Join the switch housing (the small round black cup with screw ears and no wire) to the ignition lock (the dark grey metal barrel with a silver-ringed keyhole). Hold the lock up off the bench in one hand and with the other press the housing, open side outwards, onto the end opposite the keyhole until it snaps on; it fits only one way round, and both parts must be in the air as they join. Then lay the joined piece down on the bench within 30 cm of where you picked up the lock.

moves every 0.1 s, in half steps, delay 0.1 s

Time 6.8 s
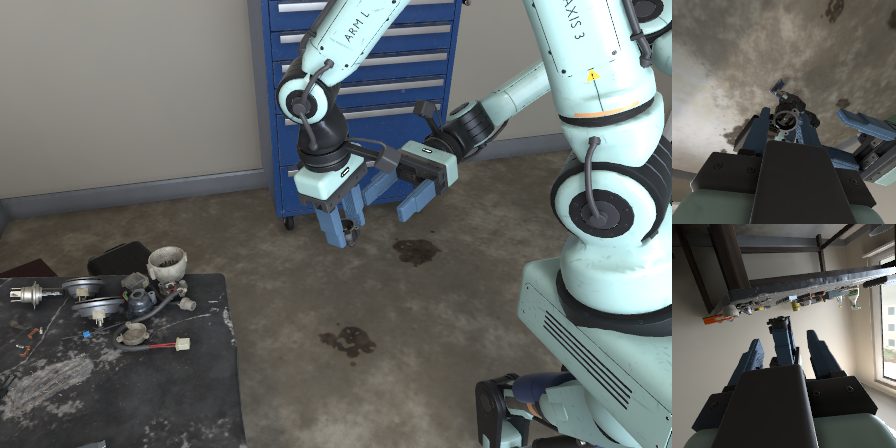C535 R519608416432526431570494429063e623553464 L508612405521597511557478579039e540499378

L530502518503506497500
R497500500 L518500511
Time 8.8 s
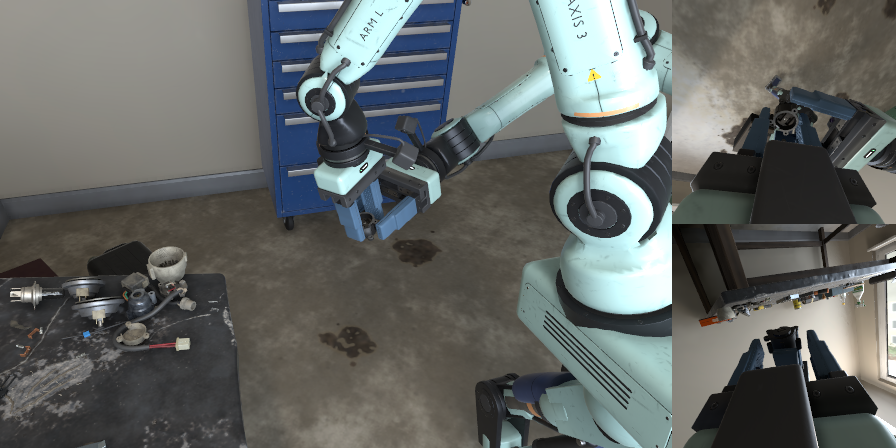C535 R511610409431525432569493428049e616559461 L513612409523596512559476577039e542498378

hold
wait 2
L500500500500500500512
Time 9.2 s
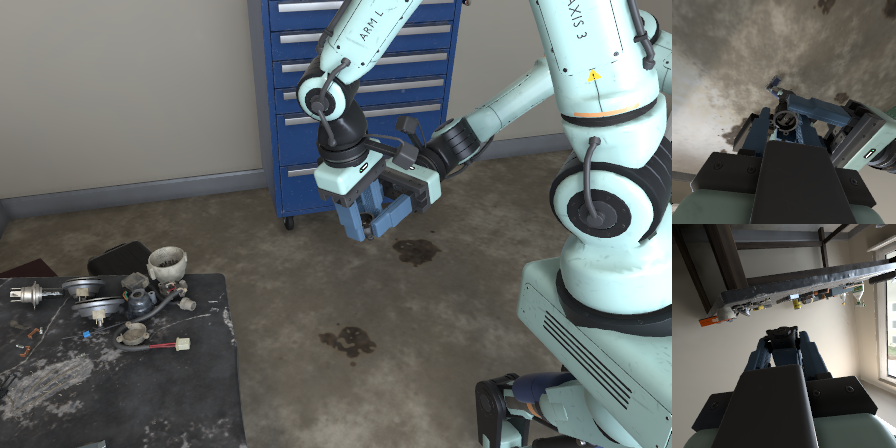C535 R512610409431525432569493428043e616559461 L513612409523596512559476577039e542498378

hold
hold
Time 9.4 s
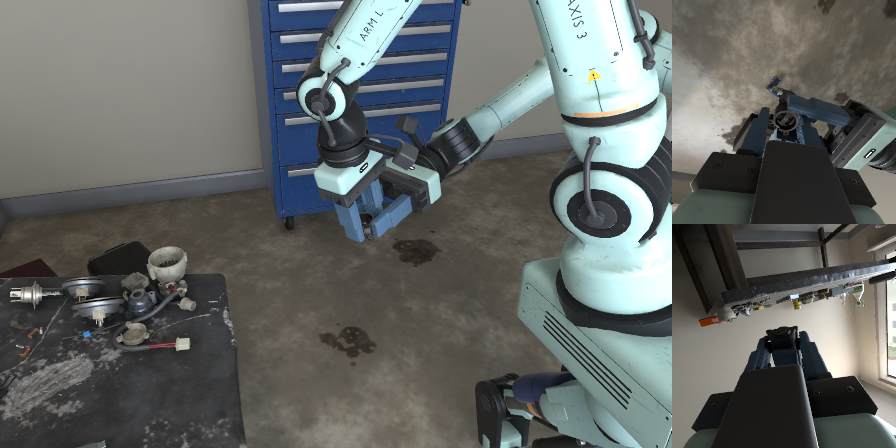C535 R512610409431525432569493428043e616559461 L513612409523596512559476577052e542498378

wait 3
L496486498
L487460495
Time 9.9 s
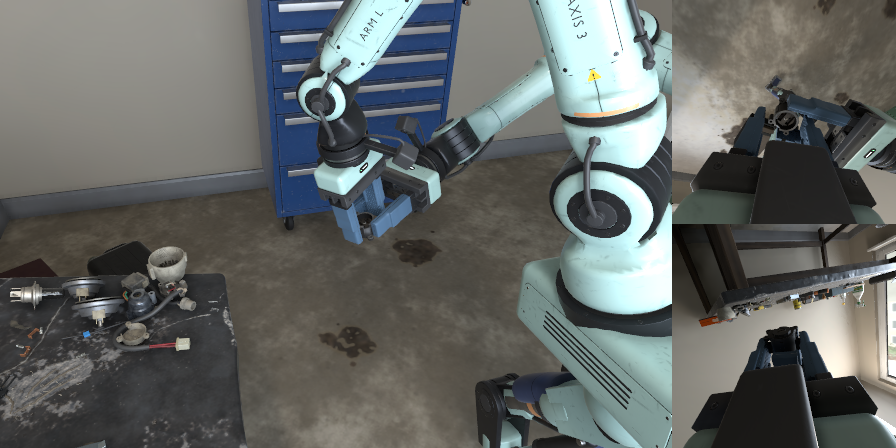C535 R511610409431525432569493428043e616559461 L513612409523596512559476577051e542498378

R500496500501498504500 L461448487499492501500
R501488499507496513500 L427458477494478503500
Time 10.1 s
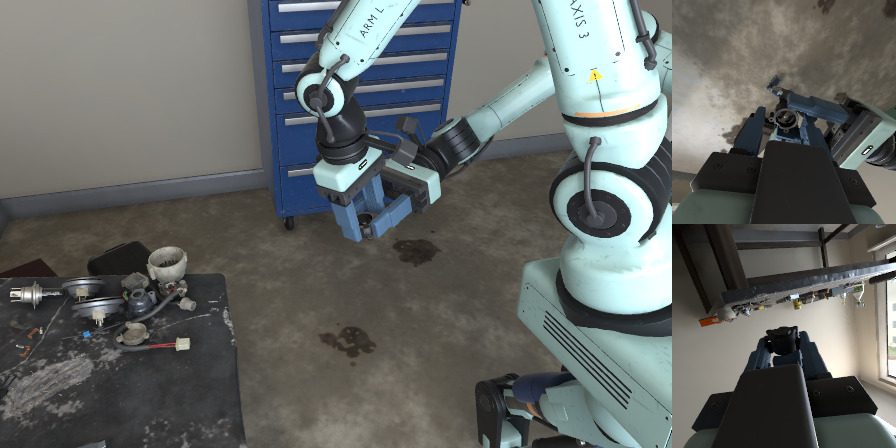C535 R511610409431525432569493428043e616559461 L512609408523596512559476577051e543497377

R504480499513494520500 L395482469491466505500
R507474496519492529500 L377500467490460507500
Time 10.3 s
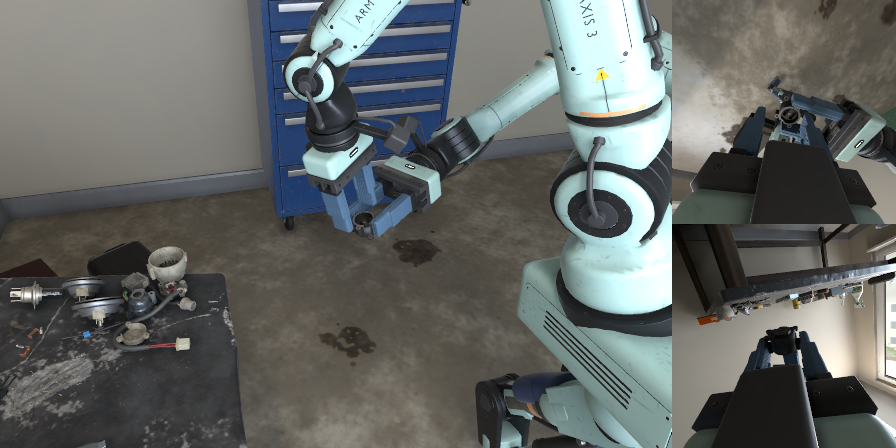C535 R512610409431524431570496429043e616559461 L507605407522597512556477580051e544497376

R507472496521492535500 L370512465490456507489
R509474495523490536500 L370514465488456508500
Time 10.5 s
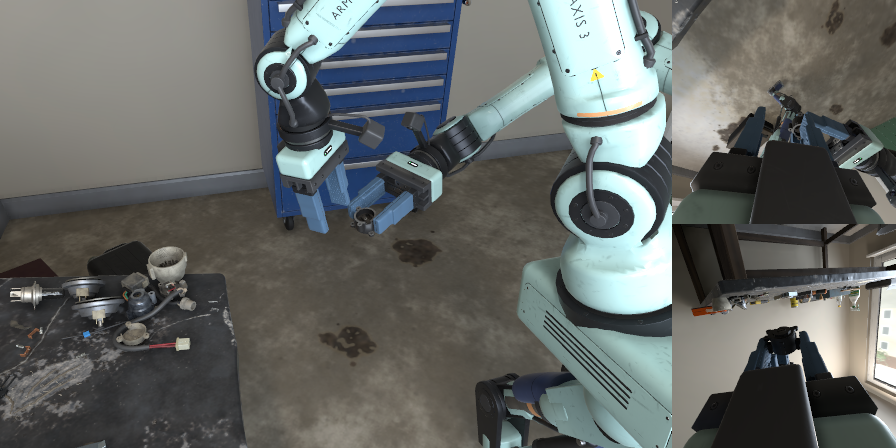C535 R512607408431522431571505430043e618560462 L497604404519597512546481587051e540499378

R510474493523490536500 L368516464488456508500
R509476495524488538500 L368516464490456509500
